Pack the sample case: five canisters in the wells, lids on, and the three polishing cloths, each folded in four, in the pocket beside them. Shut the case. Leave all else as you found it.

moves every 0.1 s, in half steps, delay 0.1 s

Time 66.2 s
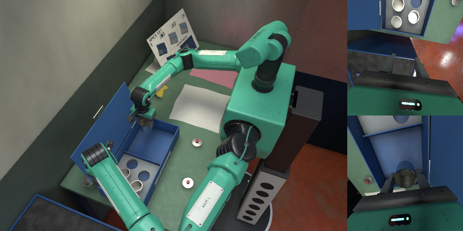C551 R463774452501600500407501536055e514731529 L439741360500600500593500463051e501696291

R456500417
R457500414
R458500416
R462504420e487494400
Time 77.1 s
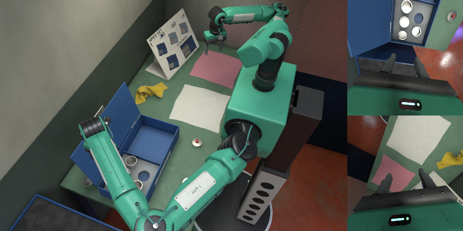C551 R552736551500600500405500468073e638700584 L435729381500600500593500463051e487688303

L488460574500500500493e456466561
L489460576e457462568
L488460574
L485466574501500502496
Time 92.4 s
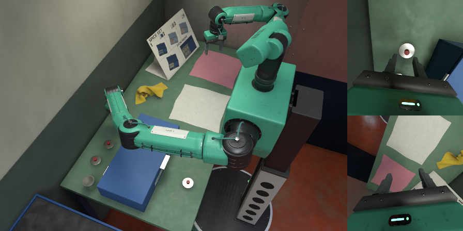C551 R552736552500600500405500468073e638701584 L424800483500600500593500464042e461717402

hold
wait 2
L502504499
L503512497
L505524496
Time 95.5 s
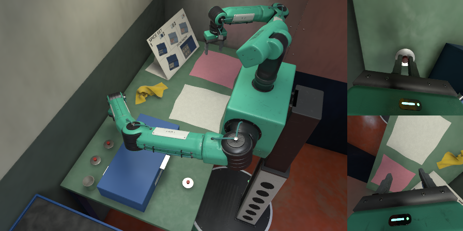C551 R552736552500600500405500468073e638701584 L425811483500600499593500464016e463724404

L503466503
L508458514
L519466531
L529476549
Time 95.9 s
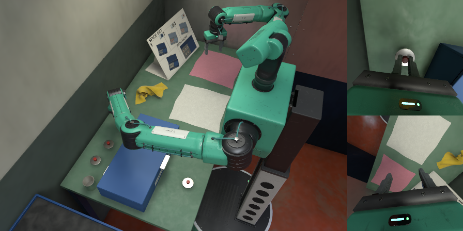C551 R552736551500600500405500468073e638701584 L426805484500600500593500464016e462720404

L535488562
L539494571
L541496573
L541496570
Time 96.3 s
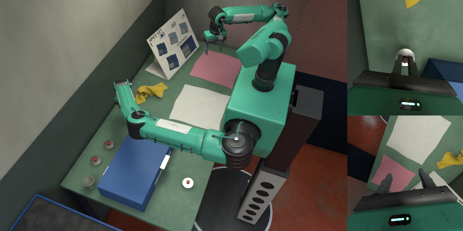C551 R552736552500600500405500468073e638701584 L434803500501600499593499464016e466720415

L549496558
L559498545
L570500526e510494515
L580500513e501490504
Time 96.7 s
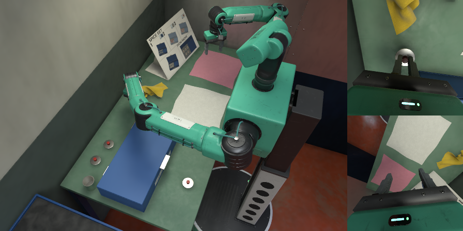C551 R552736552500600500405500468073e638701584 L445802512500600499593500464016e473721427

L585500506
L585500506
L586502505502500499500
L586502505
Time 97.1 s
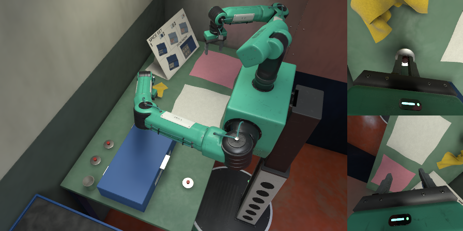C551 R552736551500600500405500468073e638700584 L461803514500600500593500464016e472719427

L579504503
L572506504
L550512501
L530520499
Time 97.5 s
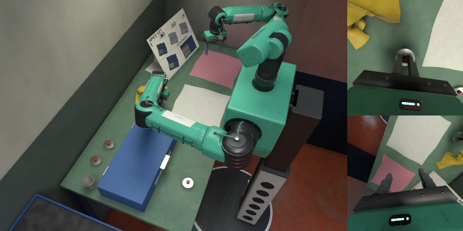C551 R552736552500600500405500468073e638700584 L478804516500600500593500464016e473719428

L514524499
L504524499
L500518497
L502512496
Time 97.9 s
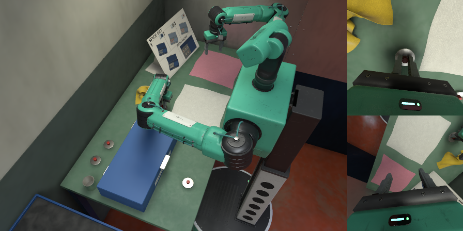C551 R552736552500600500405500468073e637701584 L482810516500600500593500464016e475722429

hold
hold
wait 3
L499496498
hold
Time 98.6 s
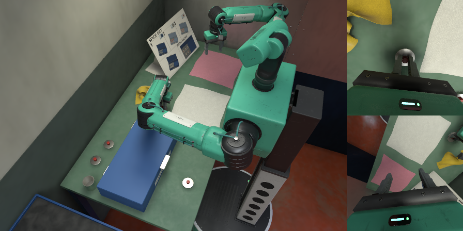C551 R552736552500600500405500468073e638701584 L482811516500600500593500464016e475723429

hold
hold
L500498497500500500522
hold
hold
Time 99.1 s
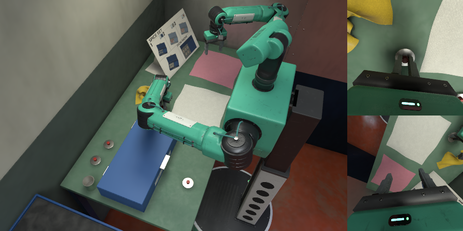C551 R552736552500600500405500468073e638701584 L482811516500600500593500464016e475723430

L503498497
hold
hold
L500498497
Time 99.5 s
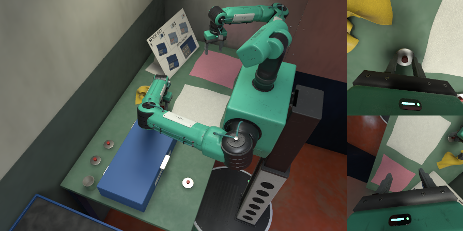C551 R552736552500600500405500468073e638701584 L482811516500600500593500464038e475723430

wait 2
L500488497
L500476497
L497460497
L492452496
L472456494
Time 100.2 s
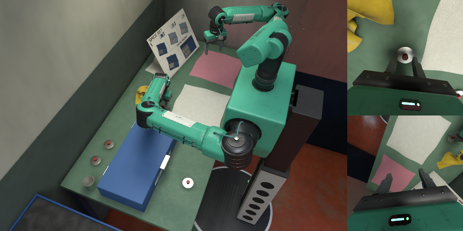C551 R552736552500600500405500468073e638701584 L481807516500600500593500464038e474720429

L452466492
L430480490
L416490488
L412496486
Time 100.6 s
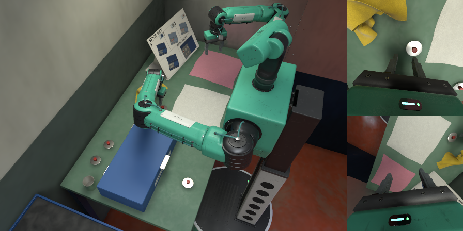C551 R552736552500600500405500468073e637701584 L471800515500600500593500464038e471716426

L412494486
L412494486
L415494487
L418496478
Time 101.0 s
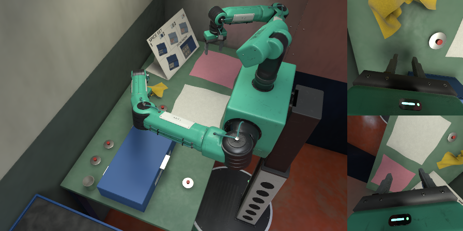C551 R552736552500600500405500468073e638700584 L452799513501600500593499464038e471718425

L428496468
L439498449
L452498431
L458498419
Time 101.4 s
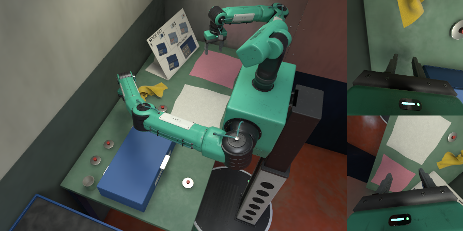C551 R552736552500600500405500468073e638700584 L437798508501600500593499464038e470719423

L463500416
L466500417
L466500417
L465500415
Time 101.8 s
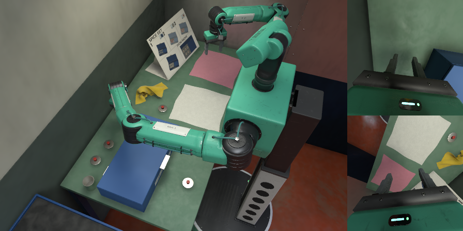C551 R552736551500600500405500468073e638700584 L428799491500600500593500464038e462717407

L464500414
L464500414
L463500416e489494445
L465500418e491492448
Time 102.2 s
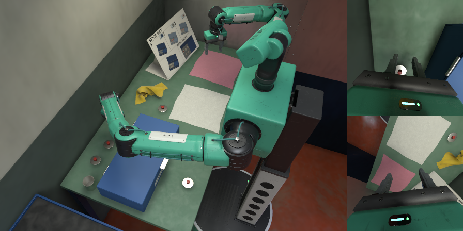C551 R552736551500600500405500468073e638700584 L419799471500600500593500463038e458716391

L468498425
L478498444
L486498463
L494500479
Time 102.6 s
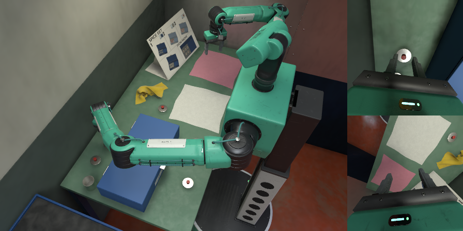C551 R552736551500600500405500468073e638701584 L412799456500600500593500464038e457714380

hold
hold
hold
L500504497
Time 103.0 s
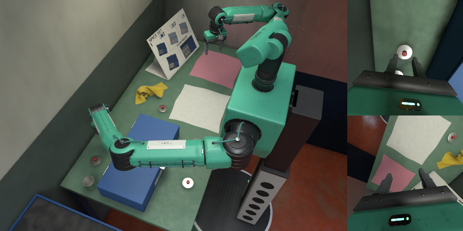C551 R552736552500600500405500468073e638701584 L411800453500600500593500463038e457714378

L500512497
L502524496
L501532494
L501536494
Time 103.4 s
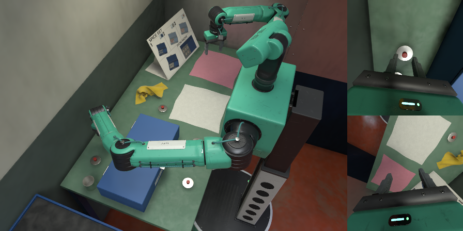C551 R552736552500600500405500468073e638701584 L410803453500600500593500464038e457716379

L499534496
L501528494
L501516494
L500506497
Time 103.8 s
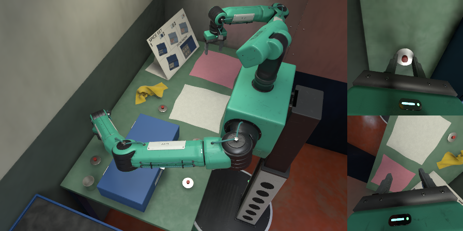C551 R552736552500600500405500468073e638701584 L410811452500600500593500464038e458720380

hold
hold
hold
L500498497500500500493
hold
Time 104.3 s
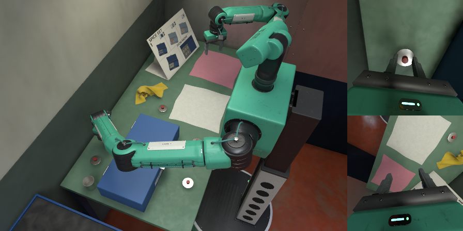C551 R552736552500600500405500468073e638701584 L410811452500600500593500464038e458721380

L503498497500500500493
hold
L500498497500500500493
hold
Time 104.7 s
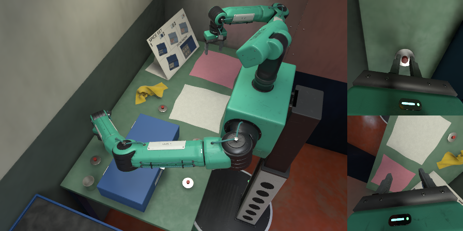C551 R552736552500600500405500468073e638701584 L410811452500600500593500464024e458721380

L502500499501500502493
hold
L503500497500500500493
L502500496500500500504
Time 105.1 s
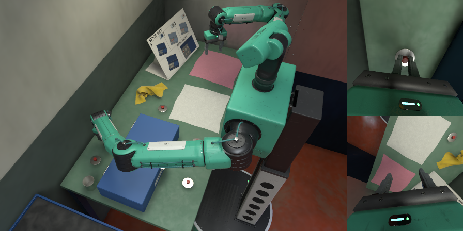C551 R552736551500600500405500468073e638701584 L410811452500600500593500464016e458721380

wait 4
L500490497
L502480499
L504466505
L508458514
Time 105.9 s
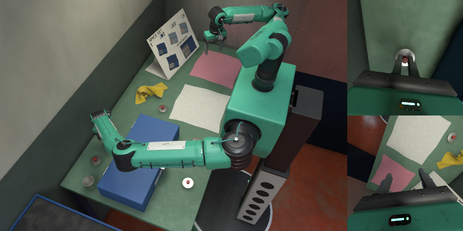C551 R552736552500600500405500468073e638701584 L410810452500600500593500464016e457720380

L518464535
L527478553
L533488566
L536494574
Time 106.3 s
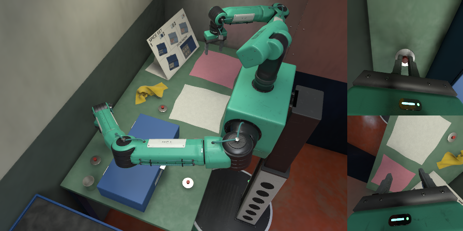C551 R552736551500600500405500468073e638701584 L413803458500600500593500464016e457717383

L537496575
L539498577
L537496578
L539496577
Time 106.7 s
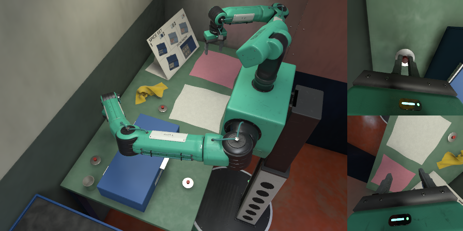C551 R552736552500600500405500468073e638701584 L421802477500600500593500464016e460718397

L539496577
L537498575
L539498574
L539496571
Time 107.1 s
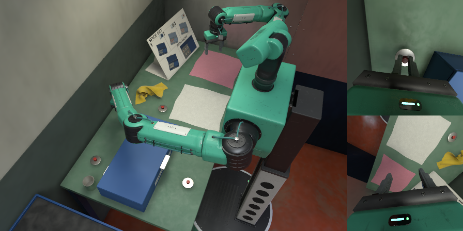C551 R552736552500600500405500468073e638701584 L428802492500600500593500464016e465720412

L549496558
L561496541
L571496518e502490509
L580496500e491484492
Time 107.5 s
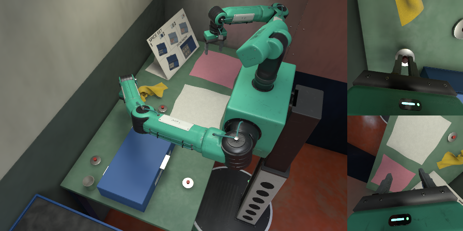C551 R552736552500600500405500468073e638701584 L440802507500600500593500464016e470721423

L584498489
L585502481
L584502473
L580504466
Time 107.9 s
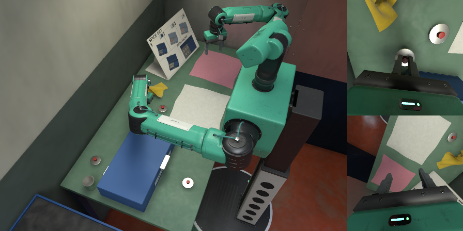C551 R552736551500600500405500468073e638701584 L458802507499600500593501463016e467717419

L578506466
L567508469
L549514478
L529522485
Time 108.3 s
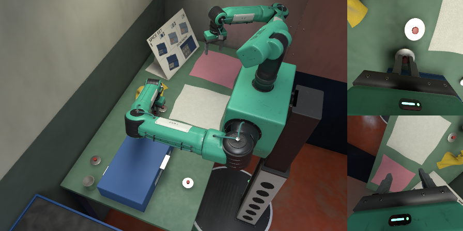C551 R552736551500600500405500468073e638701584 L474804500500600500593501463016e465716414

L514526492
L505526496
L500518497
L500510497
